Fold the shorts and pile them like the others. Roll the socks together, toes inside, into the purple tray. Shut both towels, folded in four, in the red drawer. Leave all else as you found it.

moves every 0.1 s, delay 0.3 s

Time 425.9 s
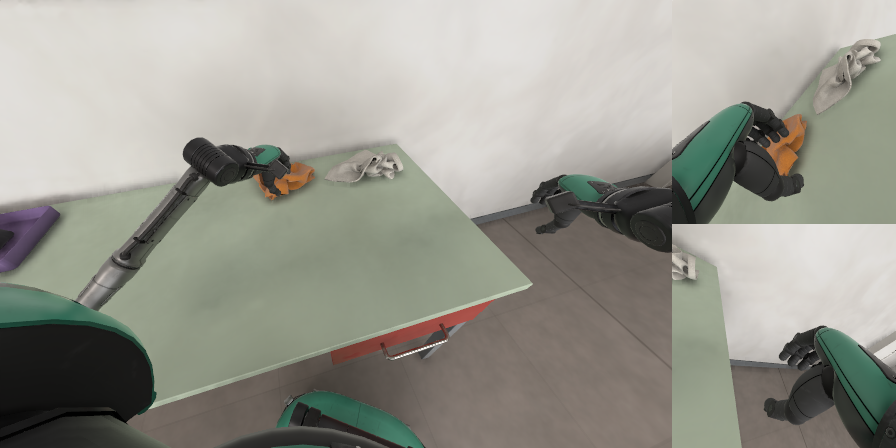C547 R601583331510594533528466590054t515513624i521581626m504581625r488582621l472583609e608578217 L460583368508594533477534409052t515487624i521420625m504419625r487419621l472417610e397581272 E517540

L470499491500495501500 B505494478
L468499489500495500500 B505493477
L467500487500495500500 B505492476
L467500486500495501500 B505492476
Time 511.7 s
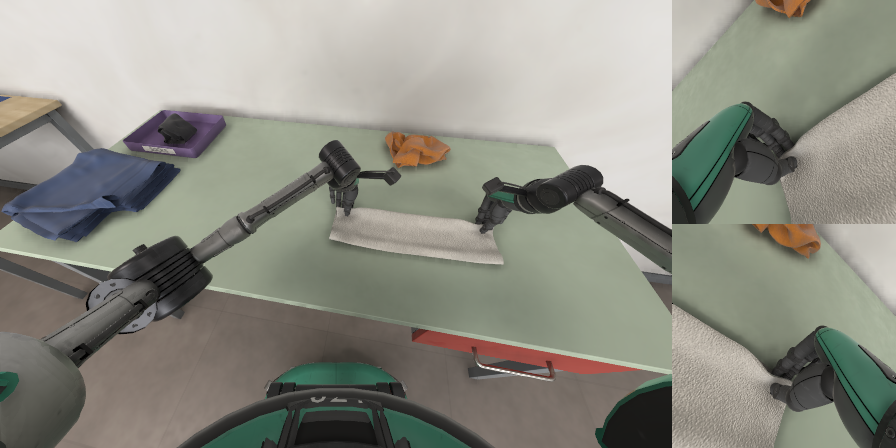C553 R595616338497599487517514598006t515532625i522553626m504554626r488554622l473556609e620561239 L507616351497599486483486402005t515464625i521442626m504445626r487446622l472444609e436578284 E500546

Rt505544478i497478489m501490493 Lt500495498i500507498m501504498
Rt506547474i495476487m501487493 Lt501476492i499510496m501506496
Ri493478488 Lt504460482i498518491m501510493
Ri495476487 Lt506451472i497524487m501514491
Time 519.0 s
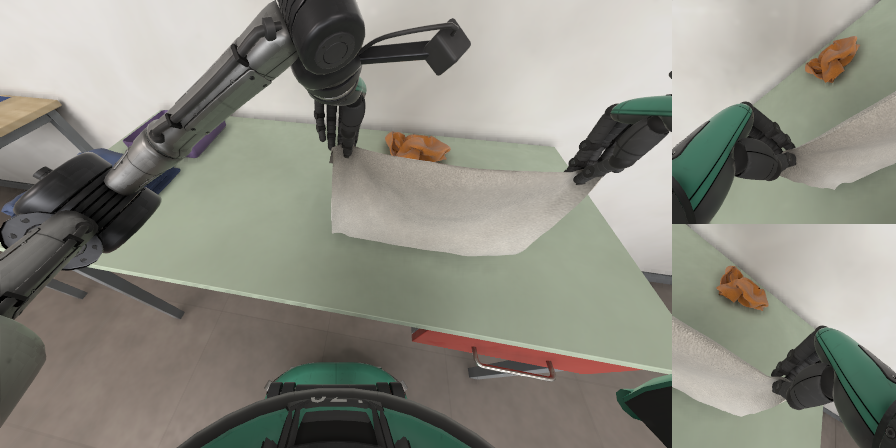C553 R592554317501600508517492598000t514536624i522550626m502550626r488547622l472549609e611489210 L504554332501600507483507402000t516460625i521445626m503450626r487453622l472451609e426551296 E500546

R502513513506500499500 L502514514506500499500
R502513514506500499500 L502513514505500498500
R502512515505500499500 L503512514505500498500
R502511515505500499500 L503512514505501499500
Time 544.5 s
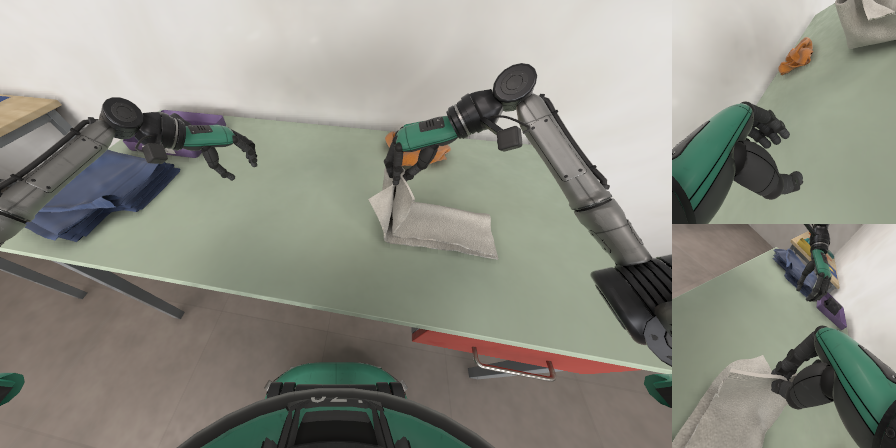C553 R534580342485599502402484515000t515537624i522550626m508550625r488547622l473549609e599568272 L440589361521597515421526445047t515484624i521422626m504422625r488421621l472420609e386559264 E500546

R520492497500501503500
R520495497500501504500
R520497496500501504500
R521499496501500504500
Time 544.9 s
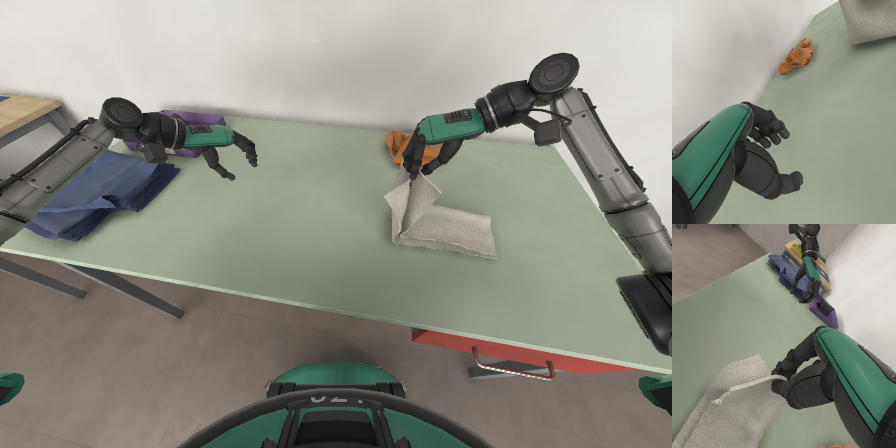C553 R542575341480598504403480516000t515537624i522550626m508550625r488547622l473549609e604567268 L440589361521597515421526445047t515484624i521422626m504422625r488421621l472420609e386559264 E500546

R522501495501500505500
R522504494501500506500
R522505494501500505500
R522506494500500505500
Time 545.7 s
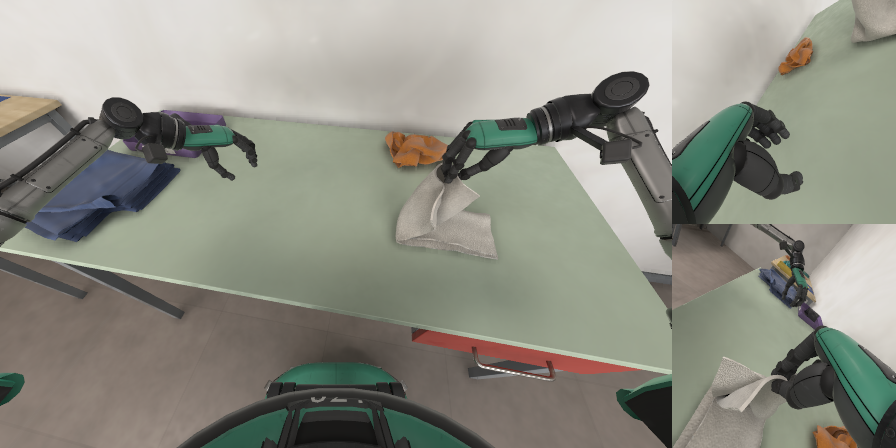C553 R559576337467594506407466517000t515537624i522550626m508550625r488547622l473549609e610568257 L440589361521597515421526445047t515484624i521422626m504422625r488421621l472420609e386559264 E500546

R520508494500500505500e504501489 Le498497500
R519510494501500505500
R517509493501500504500
R516511492500501504500
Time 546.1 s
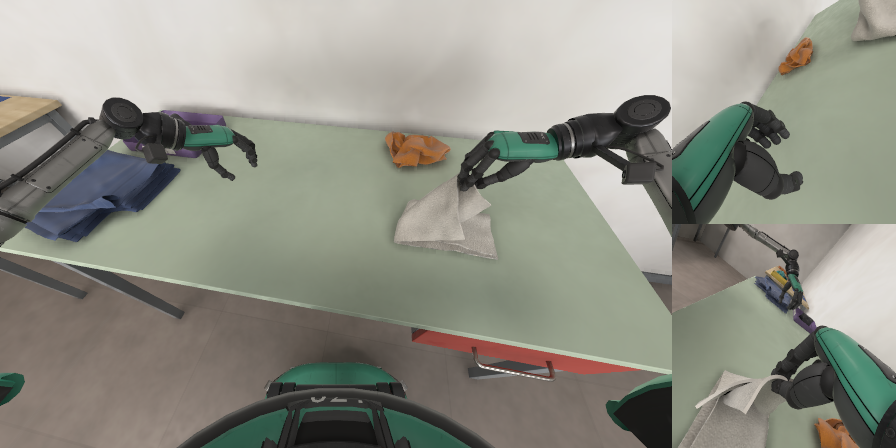C553 R568579334459591508410458516000t515537624i522550626m508550625r488547622l473549609e613568251 L440589361521597515421526445047t515484624i521422626m504422625r488421621l472420609e386559264 E500546

R517512492500501504500
R517514492501501504500
R515514492501500504500
R514515492500500504500
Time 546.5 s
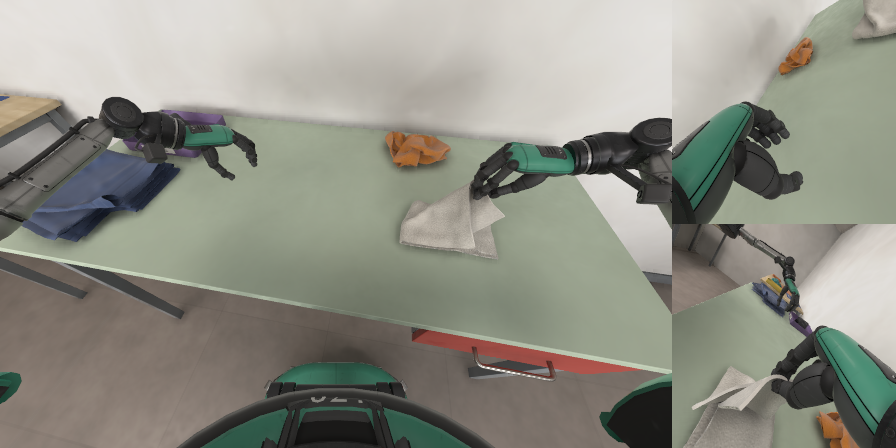C553 R574582332454588509413453516000t515537624i522550626m508550625r488547622l473549609e614570246 L440589361521597515421526445047t515484624i521422626m504422625r488421621l472420609e385558264 E500546

R514515492500501504500
R513516493501501503500
R511514493501501503500
R508511495
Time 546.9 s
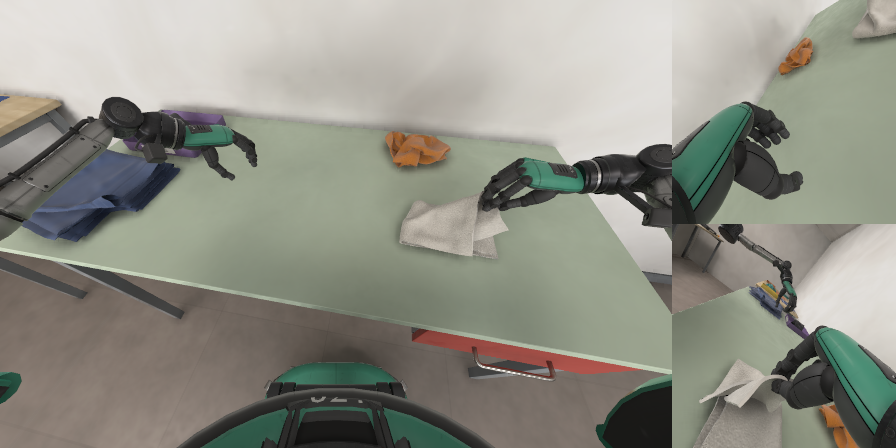C553 R581588329449585511416447516000t515537624i522551626m508550625r488547622l473549609e613572242 L440589361521597515421526445047t515484624i521422626m504422625r488421621l472420609e385558264 E500546

R506508496500500501500
hold
hold
hold
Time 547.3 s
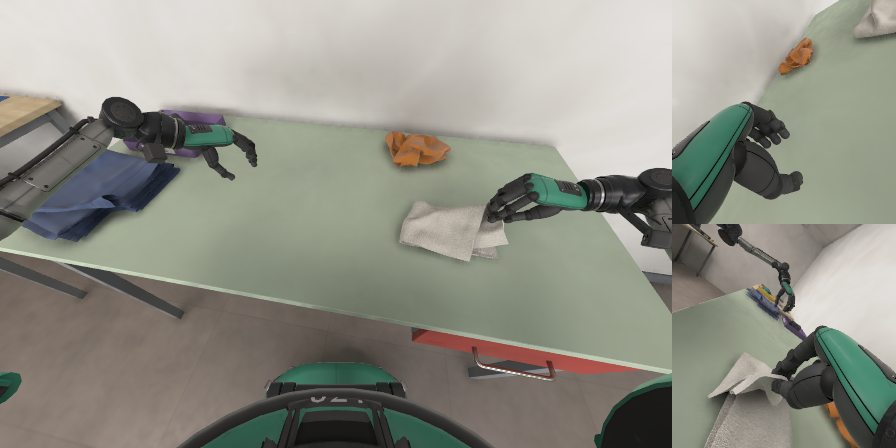C553 R586595325444582512420443517000t515537624i522551626m508550625r488547622l473549609e613574239 L440589361521597515421526445047t515484624i521422626m504422625r488421621l472420609e385558264 E500546

hold
R502503501
R504507503
R507511505499500499500
R508513507
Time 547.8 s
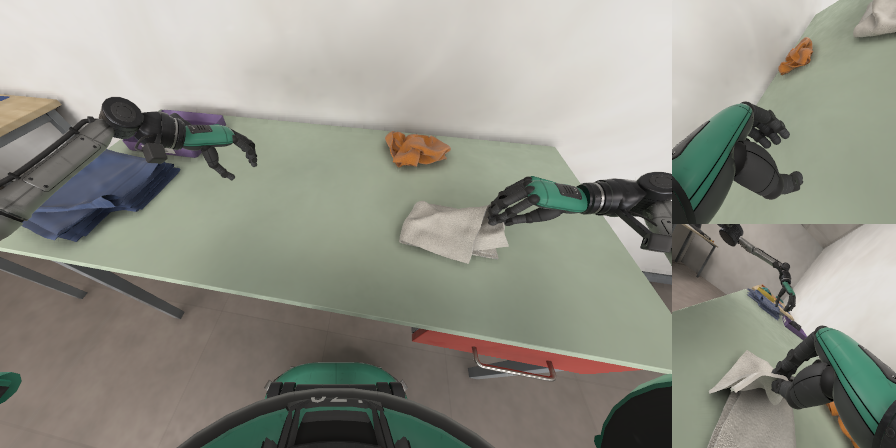C553 R587596325444582512420443517000t515537624i522551626m508550625r488547622l473549609e613574239 L440589361521597515421525445047t515484624i521422626m504422625r488421621l472420609e385558264 E500546

R509515507500500498500
R509516508500500498500
R509516509500500497500
R508516509500500496500
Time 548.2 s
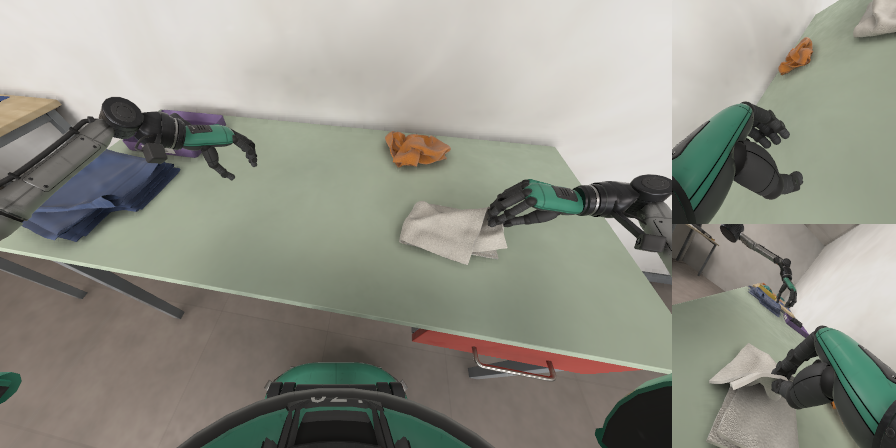C553 R589600327445583511419444517000t515537624i522551626m508550625r488547622l473549609e612574242 L440589361521597515421525445047t515484624i521422626m504422625r488421621l472420609e385558264 E500546

R506515508499500496500
R505513507
R504510506500500498500
R503507504500501498500
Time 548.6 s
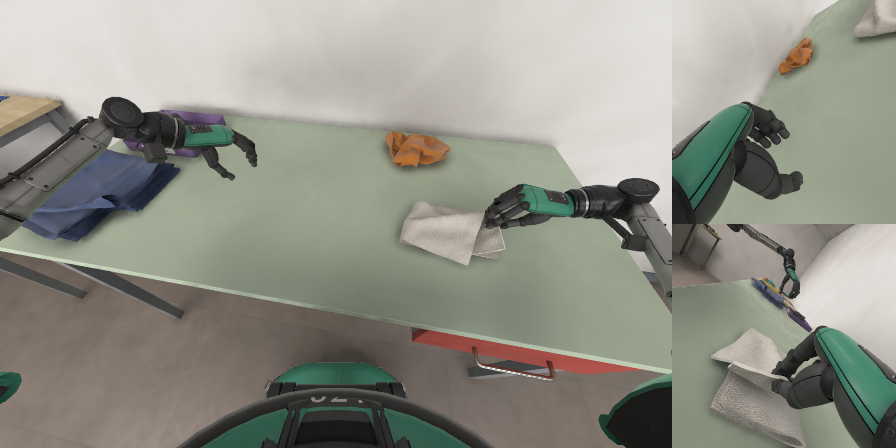C553 R593607330448585511417447517000t515537624i522551626m508550625r488547622l473549609e610574248 L440589361521597515421525445047t515484624i521422626m504422625r488421621l472420609e385558264 E500546

R502504502
hold
hold
hold
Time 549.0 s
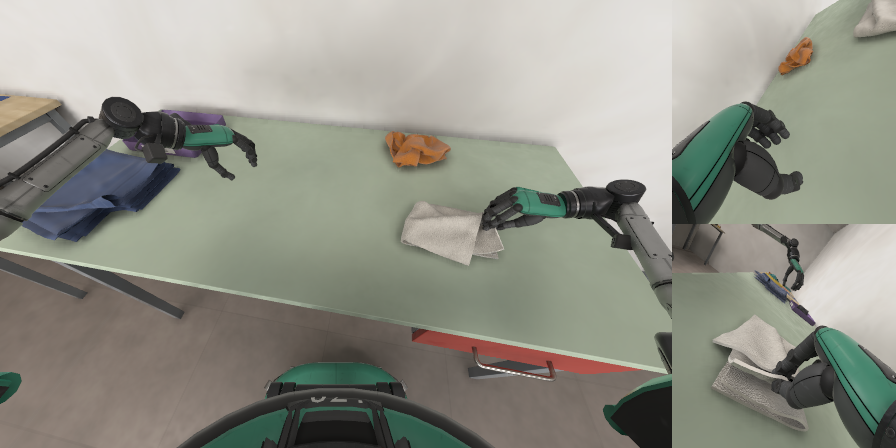C553 R595612333451586510416449518000t515537624i522550626m508550625r488547622l473549609e609574252 L440589361521597515421525445047t515484624i521422626m504422625r488421621l472420609e385558264 E500546

R500499500
Rt506542476i496474487m497489494r500501500l499500500
R501498500t503528486i498487494m497496496r499508501l498507501
R502497500t501501498i499508500m498513500r499521502l498520501
R502496499t501483500i499523500m499522501r499523501l499524500
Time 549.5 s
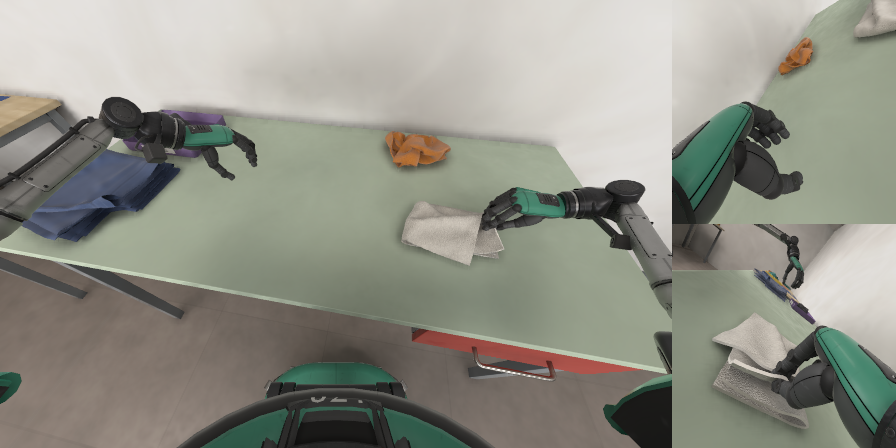C553 R595612333451587511415450518000t515537624i522550626m508550625r488547622l473549609e608574252 L440589361521597515421525445047t515484624i521422626m504422625r488421621l472420609e385558264 E500546

R502497499t501477501i498522500m499519501r501520499l501517499
R503497499i499518499m499514500l501509499
R503497500t500493500i499506499m499506500l502505499
R503497499
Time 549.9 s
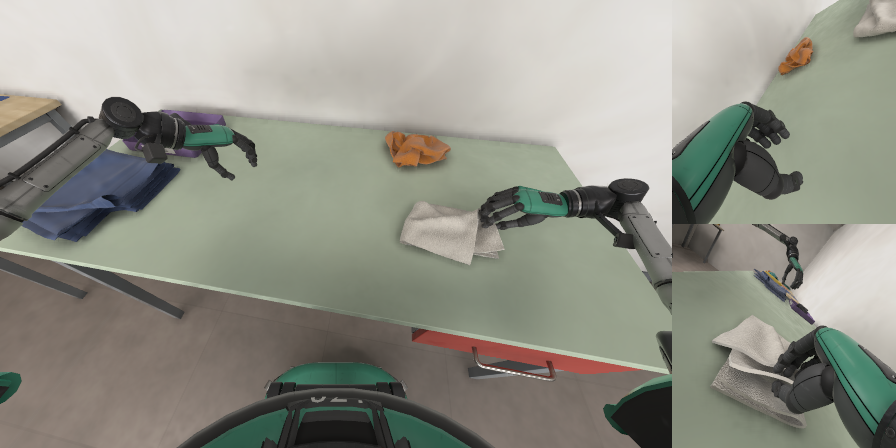C553 R596611333451586511415450518021t515530624i522565626m505567625r487568623l471570610e609574252 L440589361521597515421525445047t515484624i521422626m504422625r488421621l472420609e385558264 E500546

R503498499t500501500
R504498499
R504498500
R504498499
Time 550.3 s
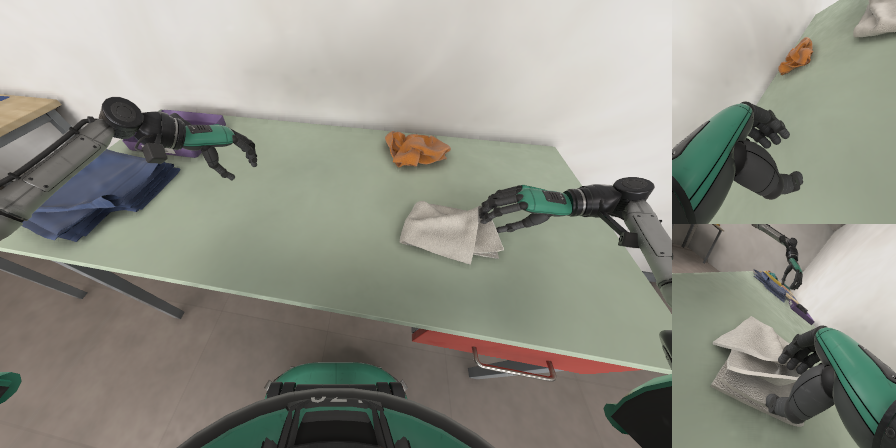C553 R597610333451586511415450518043t515518624i521575625m504575625r488576622l473577609e609573252 L440589361521597515421525445047t515484624i521422626m504422625r488421621l472420609e385558264 E500546

R504498499
R505499499
R504499499
hold
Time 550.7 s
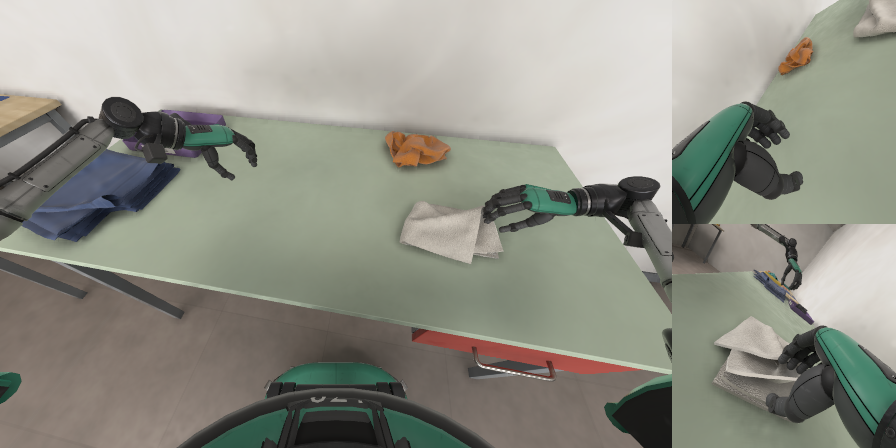C553 R598609332451586511416450518042t515518624i521575625m504575625r488576622l473577609e609572252 L440589361521597515421525445047t515484624i521422626m504422625r488421621l472420609e385558264 E500546

R501499500
hold
R500500500
hold
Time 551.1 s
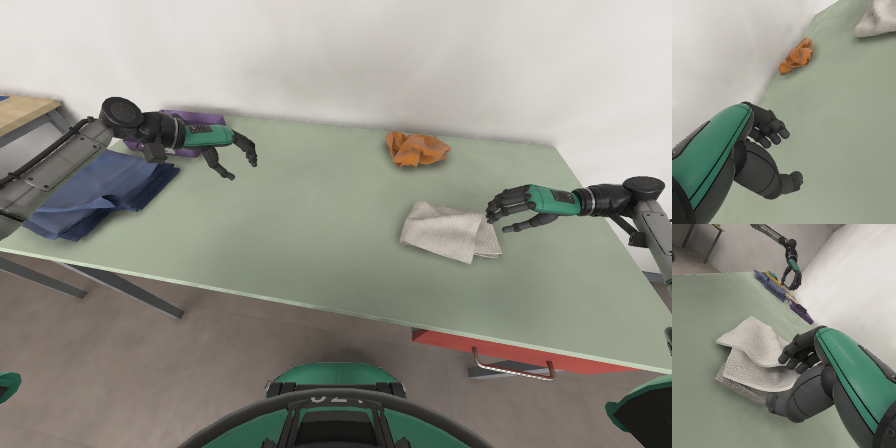C553 R600609332451586511416450518042t515518624i521575625m504575625r488576622l473577609e610572252 L440589361521597515421525445047t515484624i521422626m504422625r488421621l472420609e385558264 E500546

R504498499
R510495498
R514492497500500499500
R514490497500500498500
R510487496498502494500e510490490
R502484494497505489500e516489476
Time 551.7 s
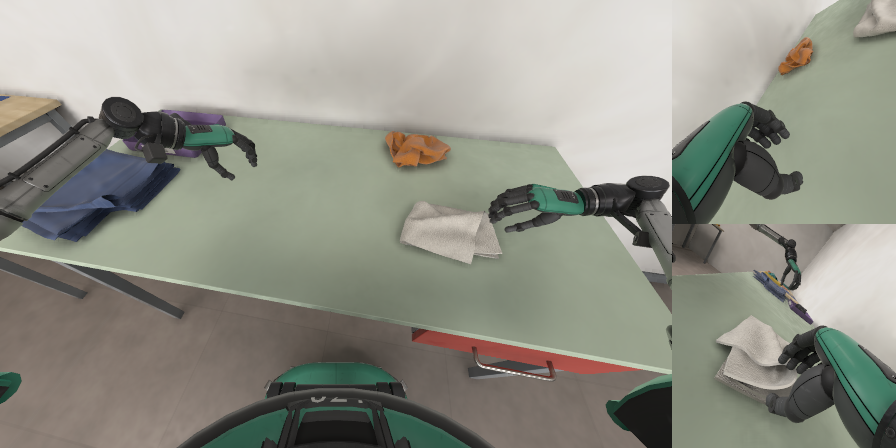C553 R602608332451586511416450518042t515518624i521575625m504575625r488576622l473577609e610571253 L440589361521597515421525445047t515484624i521422626m504422625r488421621l472420609e385558264 E500546

R496483491496506486500
R494484488496506486500
R494485488496505486500
R494487490496505486500
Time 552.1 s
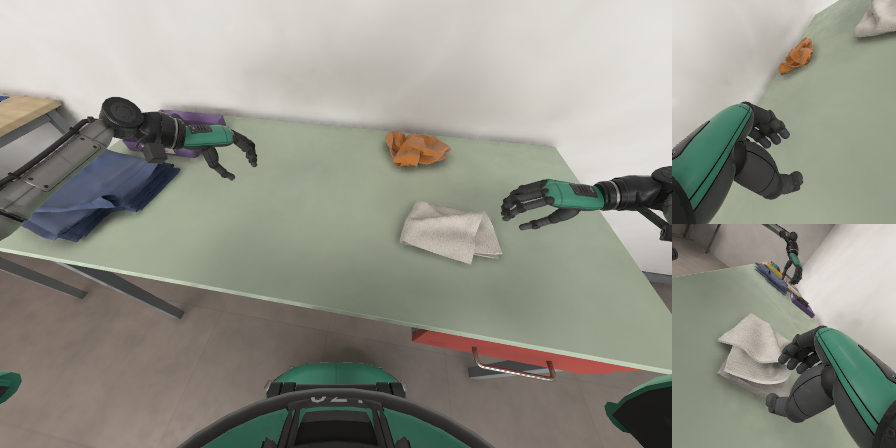C553 R606603330459591510412458522042t515518624i521575625m504575625r488576622l473577609e614567249 L440589361521597515421525445047t515484624i521422626m504422625r488421621l472420609e385558264 E500546

R491489492496507488500
R487492494495510489500
R482493497496510491500
R478494499497509492500
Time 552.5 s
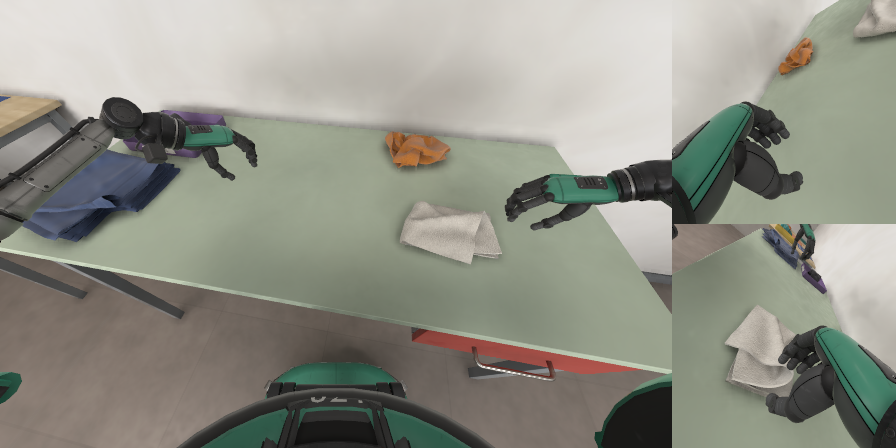C553 R605598326477597507408476531042t515518624i521575625m504575625r488576622l473577609e620561238 L440589361521597515421526445047t515484624i521422626m504422625r488421621l472420609e385558264 E500546

R479496500497507494500
R484498500498506495500
R490499500
R496499500500501499500
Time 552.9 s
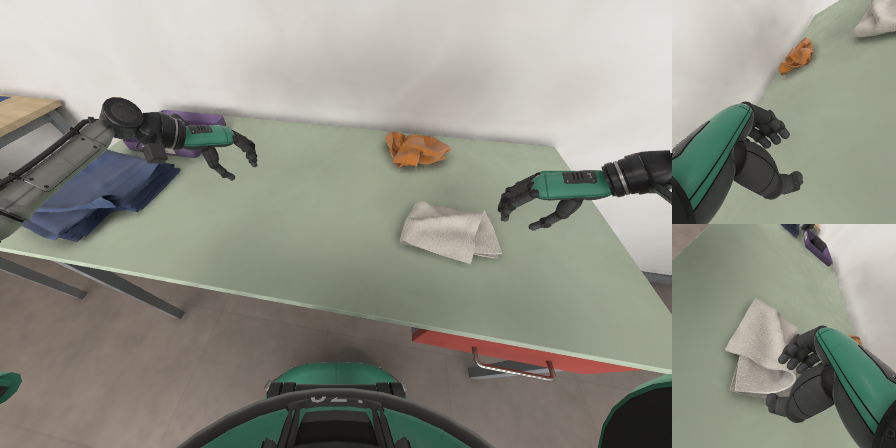C553 R599595324493600503410493544042t515518624i521575625m504575625r488576622l473577609e623556233 L440589361521597515421525445047t515484624i521422626m504422625r488421621l472420609e385558264 E500546

hold
hold
hold
hold
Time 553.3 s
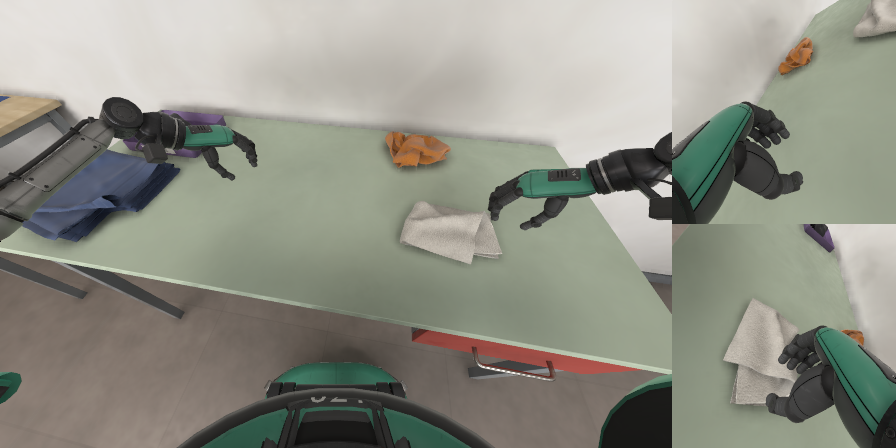C553 R594594324500600501413499550042t515518624i521575625m504575625r488576622l473577609e624554232 L440589361521597515421525445047t515484624i521422626m504422625r488421621l472420609e385558264 E500546

R495501496501502501500t500503500i500497500m500497500r500497500l500498500
R490502493502505503500t500509499i500496500e499505486
R485505489503508504500t500501500i500499500e495514479
R482507486504509505500t500506499i500497500m500498499
R482510485505511506500t500497501i500500501m501500500
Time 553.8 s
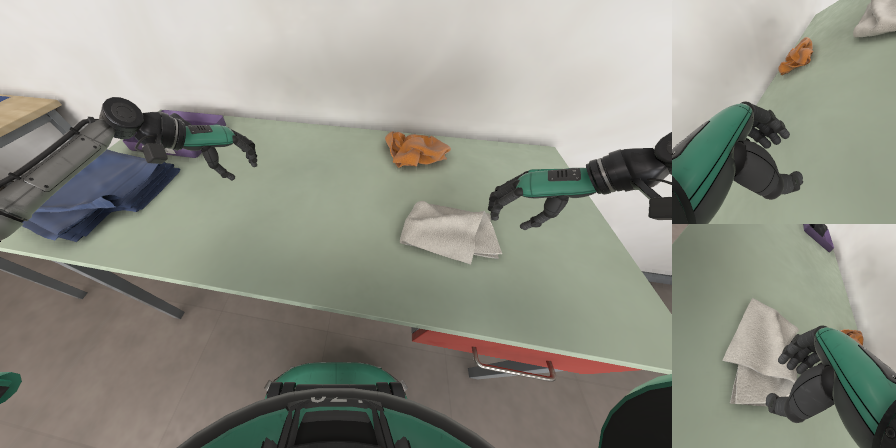C553 R593594324499600501414499551041t515519624i521575625m504575625r488575622l473577609e623555231 L440589361521597515421525445047t515484624i521422626m504422625r488421621l472420609e385558264 E500546

R483512486505512507500
R485513488505512507500i500501500
R487514490505511506500
R489516492505511506500
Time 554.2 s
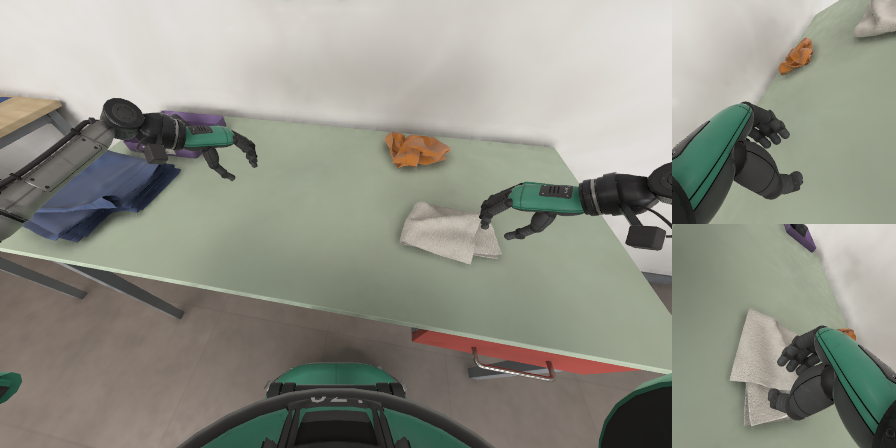C553 R586597319493599507422490561032t515524624i521571625m504572625r488573622l473576609e620563221 L440589361521597515421526445047t515484624i521422626m504422625r488421621l472420609e385558264 E500546

R492517493505511505500
R494520494504509504500
R495522496503507503500
R497522498502505502500
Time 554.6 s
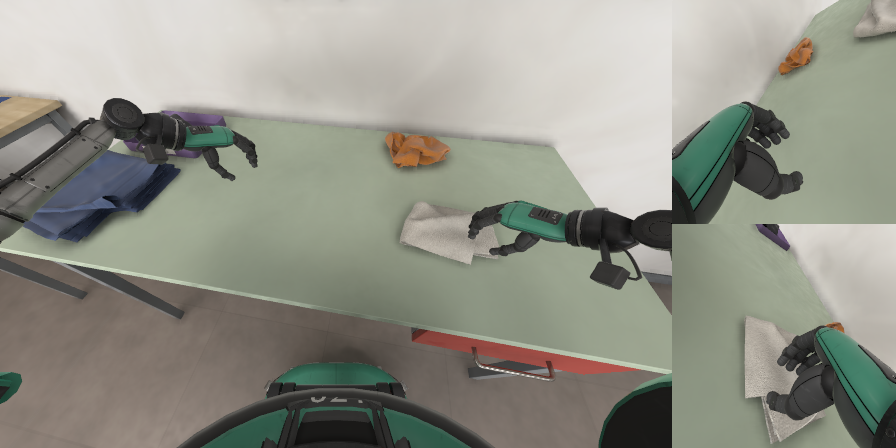C553 R580603315486598517435478572036t515521625i521572625m505573625r488573622l473576609e612573209 L440589361521597515421526445047t515484624i521422626m504422625r488421621l472420609e385558264 E500546

R499519499502503501500
R500515499
R500511500
R500505500
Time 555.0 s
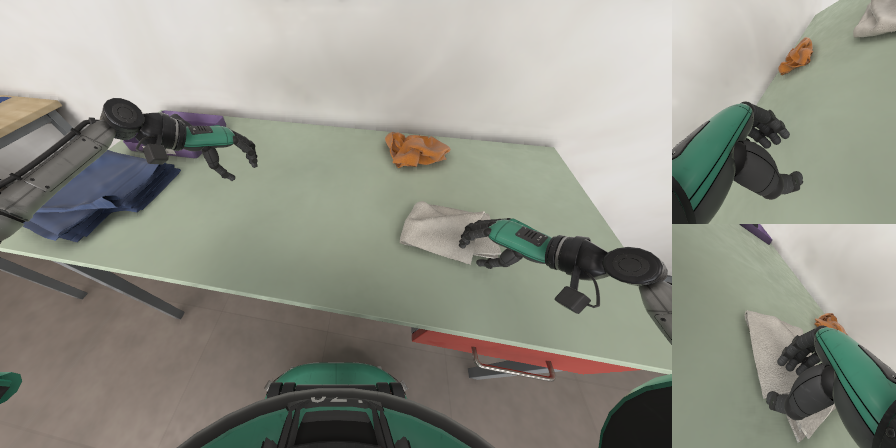C553 R578612314484596523444472578036t515521625i521572625m505573625r488573622l473576609e605578202 L440589361521597515421526445047t515484624i521422626m504422625r488421621l472420609e385558264 E500546

R500501500
hold
hold
R500502500499500499500t500505500i500495500m499495500r500495500l500494500
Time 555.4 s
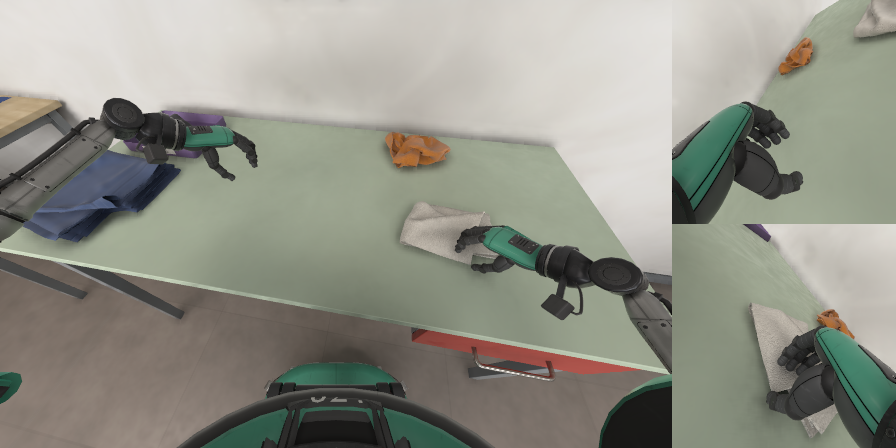C553 R578617313484596524445471578036t515522625i521572625m505573625r488573622l473576609e603579201 L440589361521597515421526445047t515484624i521422626m504422625r488421621l472420609e385558264 E500546

R500502500498500499500
R500502500t500505500i500495500m500495500r500495500l500495500
Rt500505500i500495500m500495500r500495500l500495500
R501501499i500495500m500495500r500494500l500495500
R501501498501500501500t499504500i500495500m500495500r500494500l500495500
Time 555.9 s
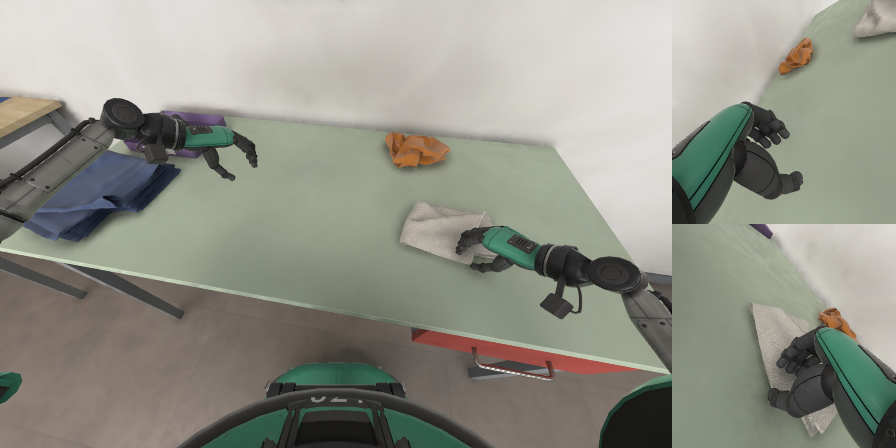C553 R578617313485596522445473579027t515526625i521568625m504569625r488569622l473570609e604579202 L440589361521597515421526445047t515484624i521422626m504422625r488421621l472420609e385558264 E500546

Rt499504500i500495500m500494500r500494500l500495500
R500501499501500501500t500505500i500495500m500494500r500494499l500496500
R501501499502500501500t500505500i500495500m500494500r500494499l500496500
R501502499t500505500i500494500m500494500r500494500l500496500
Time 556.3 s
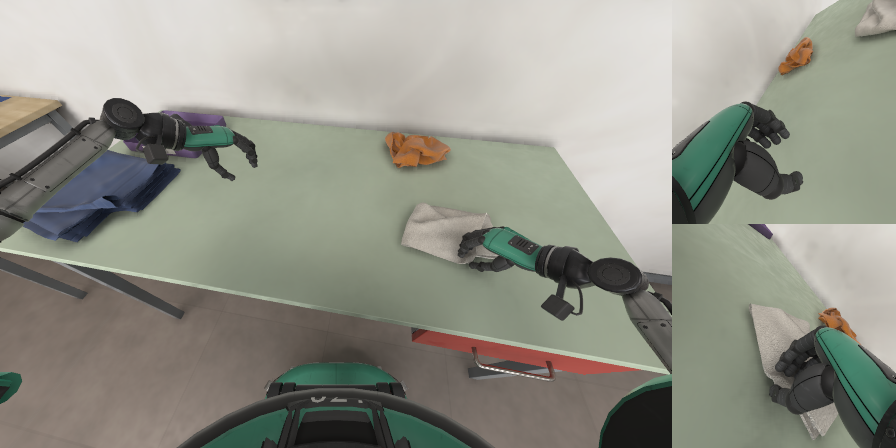C553 R578617313484596523445472579017t515531625i521562625m504563626r488563622l473564609e603579201 L440589361521597515421526445047t515484624i521422626m504422625r488421621l472420609e385558264 E500546

R501502499502500502500t500505500i500494500m500494500r500495500l500496500
R501502499502500502500t500505500i500494500m500493500r500494500l500496500
R502502498503501503500t500507499i500493499m500493499r500493499l500495500
R502503498503501503500t500509499i500492498m500498499r500493499l500495500
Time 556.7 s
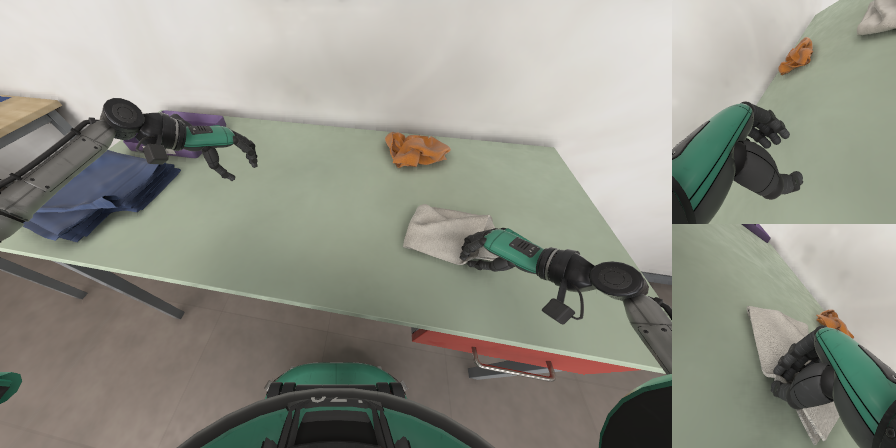C553 R578618313483595525445470578006t515536625i521556626m504558626r488558622l472559609e602579200 L440589361521597515421526445047t515484624i521422626m504422625r488421621l472420609e385558264 E500546

R502503498502500502500t501514496i500491497m501495497r500493499l500494500
Rt503530487i498483493m501490495
Rt505544476i497474488m501485493r502492496
Rt507547472i499472486m501484492r502491496
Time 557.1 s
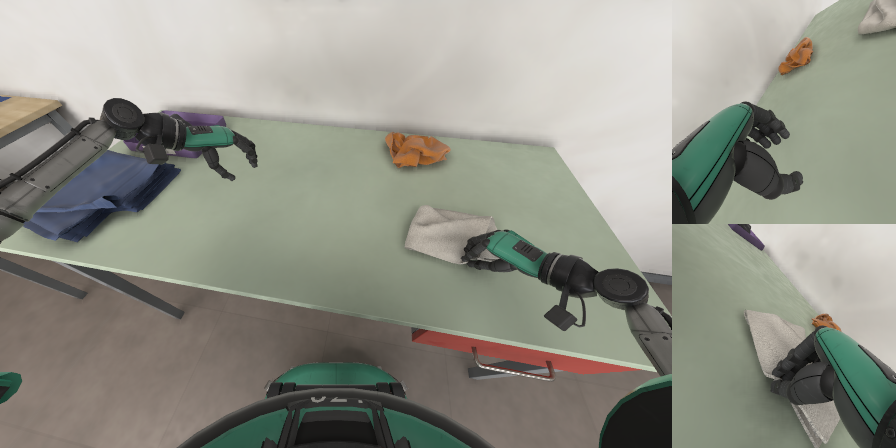C553 R579617313479593530447463576002t515537626i521553626m503554627r487552623l472553609e600581198 L440589361521597515421526445047t515484624i521422626m504422625r488421621l472420609e386558264 E500546

Ri501472486
Rr501495498
Rr501496498
R500501500
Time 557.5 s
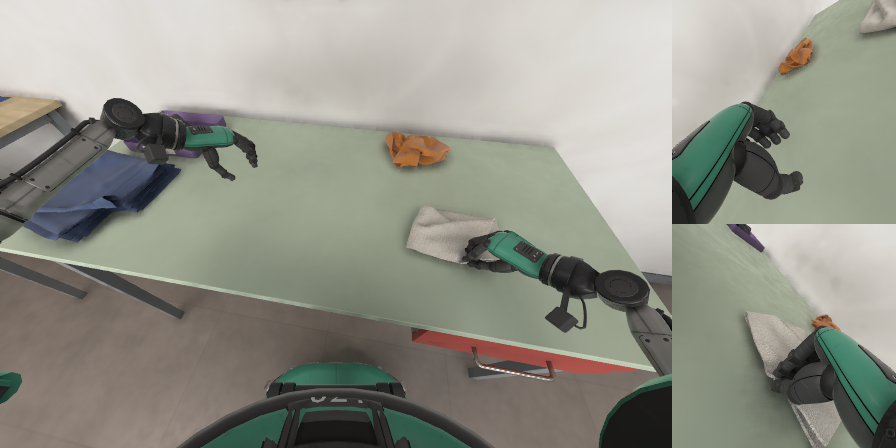C553 R579618312479593531447463576000t516538626i521552626m506553626r487547621l472549609e599581198 L440589361521597515421526445047t515484624i521422626m504422625r488421621l472420609e385558264 E500546

R501497500
R502492500
R506487501500499501500
R510484502501498501500
R514485503502496502500
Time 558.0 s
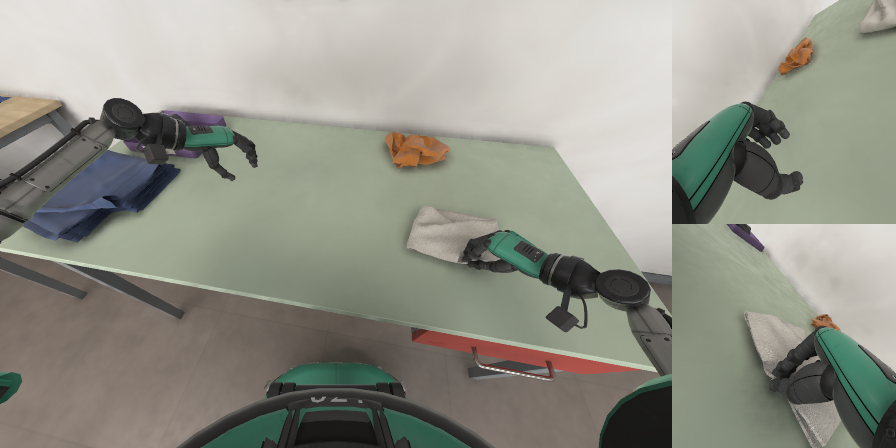C553 R579617312479593530447463576000t517538626i521552626m509553626r488544620l472549609e599581198 L440589361521597515421526445047t515484624i521422626m504422625r488421621l472420609e385558264 E500546

R515489503503494502500
R514493503503495502500
R511496502502496502500
R507498501
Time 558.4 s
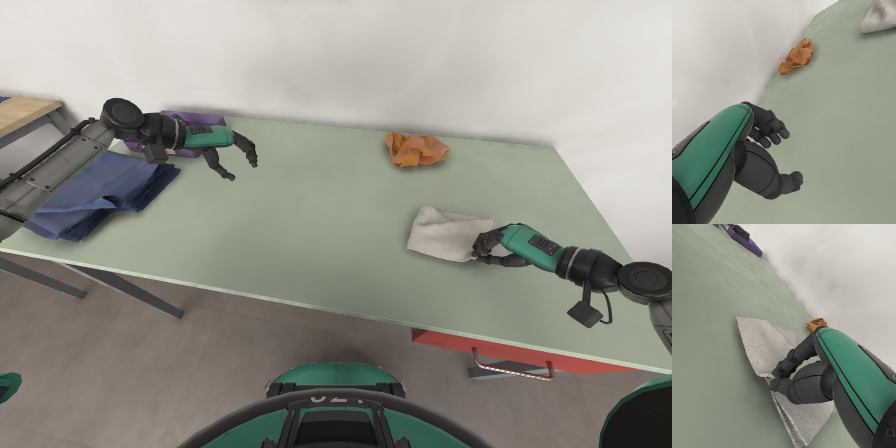C553 R583611313477592531445461574000t518538626i521552626m509553626r489542619l472549609e601580199 L440589361521597515421526445047t515484624i521422626m504422625r488421621l472420609e385558264 E500546

hold
hold
hold
R502499501
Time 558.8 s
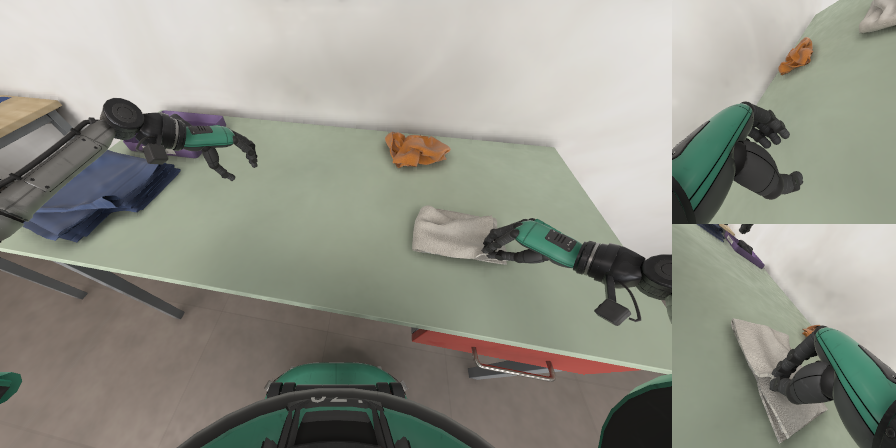C553 R587609314472591532442458569000t518538626i521552626m509553626r489542619l472549609e602581202 L440589361521597515421525445047t515484624i521422626m504422625r488421621l472420609e385558264 E500546

R505499502500499500500
R509499503
R512500504500498500500
R514500504
R514501503500498500500
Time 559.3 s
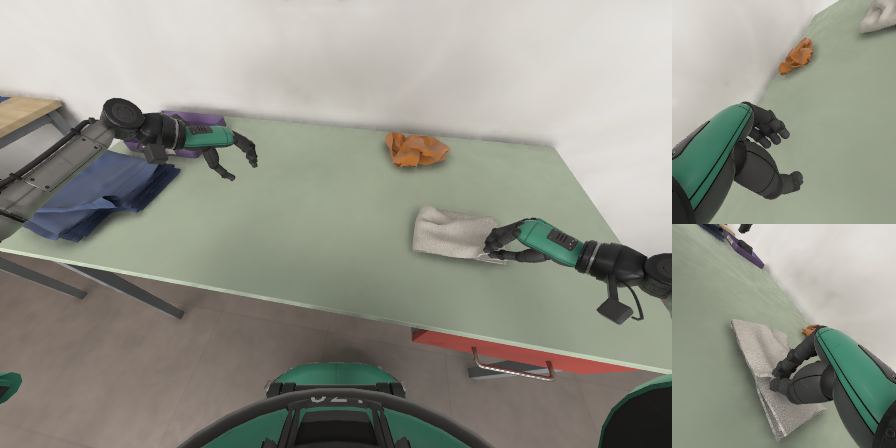C553 R588609314472591532441458569000t518538626i521552626m509553626r489542619l472549609e602580203 L440589361521597515421526445047t515484624i521422626m504422625r488421621l472420609e385558264 E500546

R512502503e506497506
R511503503
R508503502
R506502501
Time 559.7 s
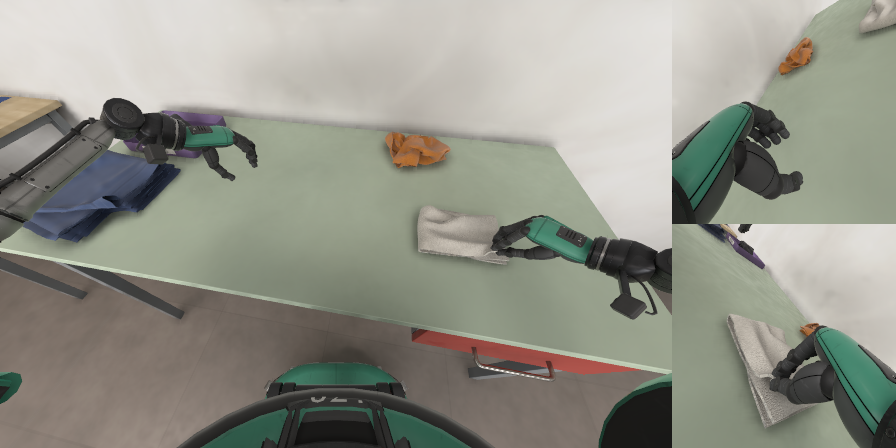C553 R593609316471591531440458568000t518538626i521552626m509553626r489542619l472549609e604580206 L440589361521597515421525445047t515484624i521422626m504422625r488421621l472420609e385558264 E500546

R503501500
hold
hold
hold
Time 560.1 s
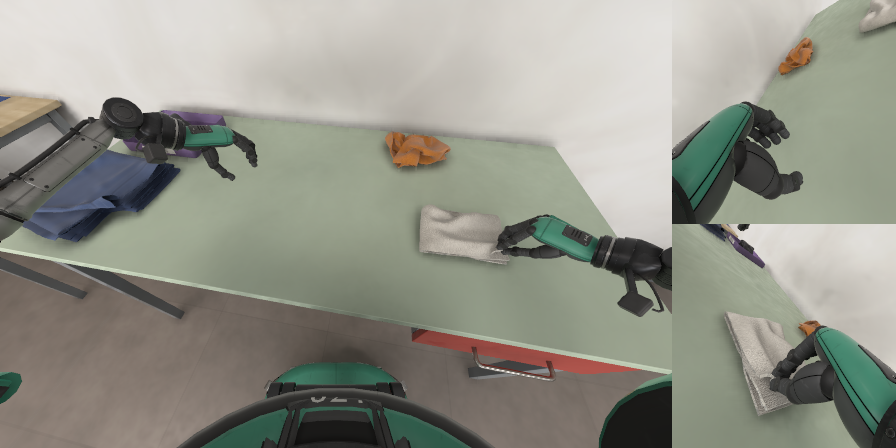C553 R597610316471591531440458567000t518538626i521552626m509553626r489542619l472549609e606579207 L440589361521597515421525445047t515484624i521422626m504422625r488421621l472420609e385558264 E500546

hold
R500499500t503541477i497478489m496488493r500504501l499503501
R500498500t500517492i499499499m496503498r498516503l498511502
R501497500t498489498i500516500m498519500r498525503l499521501
R501497499t498480499i499520500m500516500r499524502l500520500
Rt498475500i500521498m500517499r501515500l501512499
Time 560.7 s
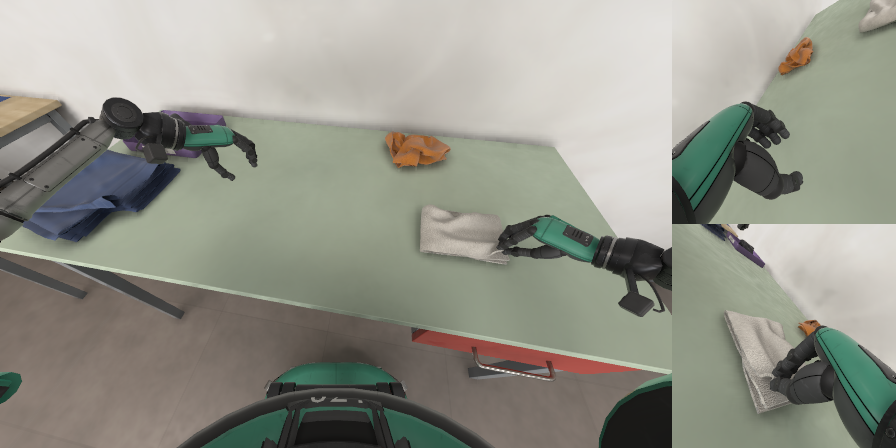C553 R597610317471591531440458567000t517538625i522552626m505553626r488545619l471551610e606579207 L440589361521597515421525445047t515484624i521422626m504422625r488421621l472420609e385558264 E500546

R501499499t499487500i500511498m500508499r501510500l501508499
R501498498t500497500i500503499l502505499
R501498498r500503500l501504499
R502498498
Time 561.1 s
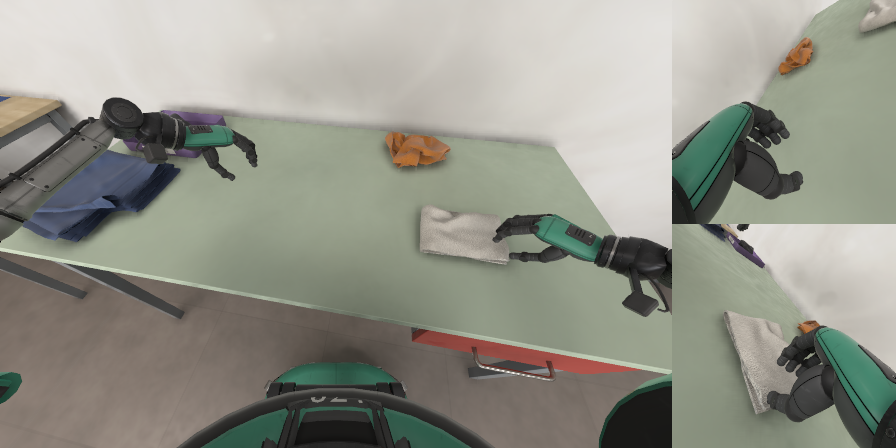C553 R598609316471591531439458567040t515519624i521574625m504573625r487571622l471573610e606579207 L440589361521597515421525445047t515484624i521422626m504422625r488421621l472420609e385558264 E500546

R502499498
R502499497
R503499497
R503499497
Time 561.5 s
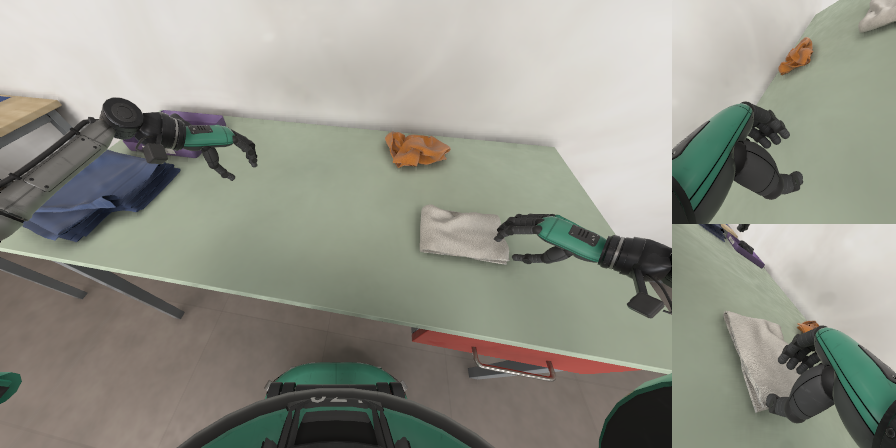C553 R598609316471591531440458567042t515518624i521575625m504575625r488576622l472578609e606579207 L440589361521597515421525445047t515484624i521422626m504422625r488421621l472420609e385558264 E500546

R503500497
hold
hold
R500499499
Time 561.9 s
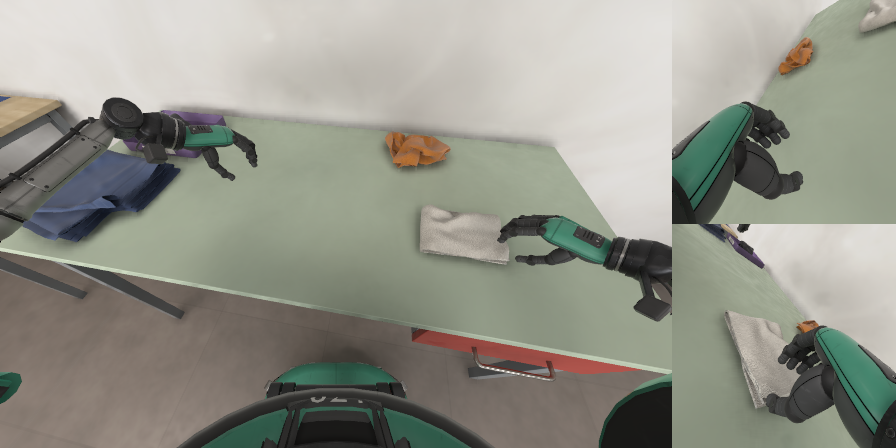C553 R599608315471591531440458567042t515518624i521575625m504575625r488576622l472578609e606579206 L440589361521597515421525445047t515484624i521422626m504422625r488421621l472420609e385558264 E500546

hold
hold
R501494498
R503487496
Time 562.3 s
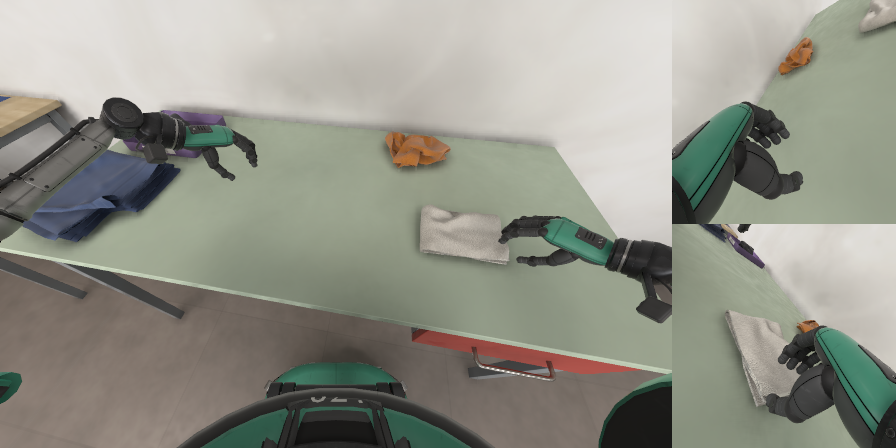C553 R600608314471591531439458567042t515518624i521575625m504575625r488576622l472578609e605579206 L440589361521597515421525445047t515484624i521422626m504422625r488421621l472420609e385558264 E500546

R505480495499502499500
R508476496498503498500
R512474499495506496500
R516474503493509495500
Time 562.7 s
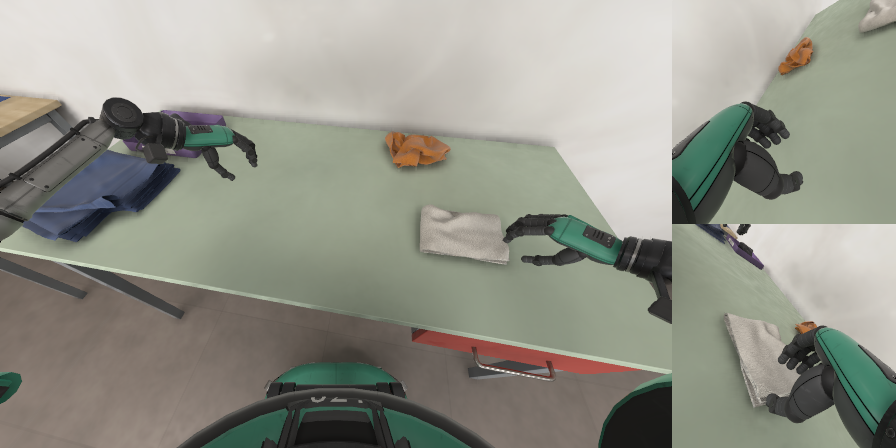C553 R601605313472591531440458568042t515518624i521575625m504575625r488576622l472578609e606578205 L440589361521597515421525445047t515484624i521422626m504422625r488421621l472420609e385558264 E500546

R517477506493511495500
R517481508494510496500e514483505
R514485508495507496500e513484506
R512490507497505497500e510488506
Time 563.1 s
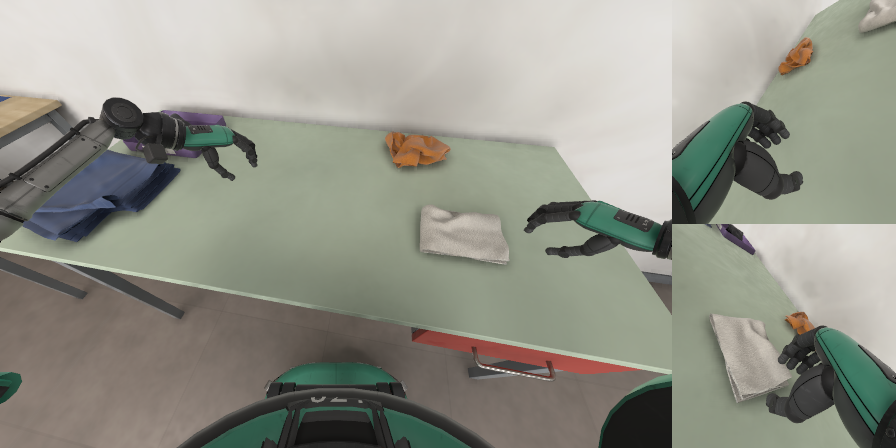C553 R607594313480594527445466577042t515518624i521575625m504575625r488576622l472578609e609574204 L440589361521597515421526445047t515484624i521422626m504422625r488421621l472420609e385558264 E500546

R507495504
hold
R500499500500500500500
hold
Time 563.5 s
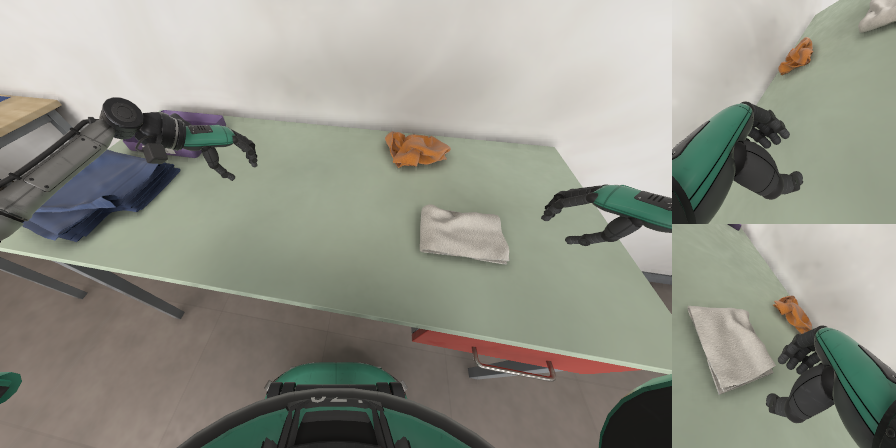C553 R612589315486596523451473583042t515518624i521575625m504575625r488576622l472578609e614567207 L440589361521597515421526445047t515484624i521422626m504422625r488421621l472420609e385558264 E500546

B500501501
B501502509
B504506524
B507510541
B509514554
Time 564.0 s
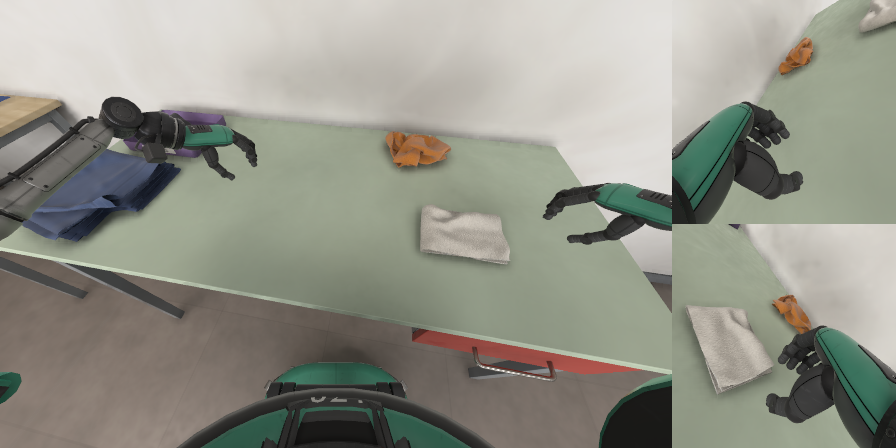C553 R613589316487597523452474584042t515518624i521575625m504575625r488576622l472578609e615567207 L440589361521597515421525445047t515484624i521422626m504422625r488421621l472420609e385558264 E500546

L497501501500500499500 B510516564
L499500500 B511517569
B510517569
B509516564
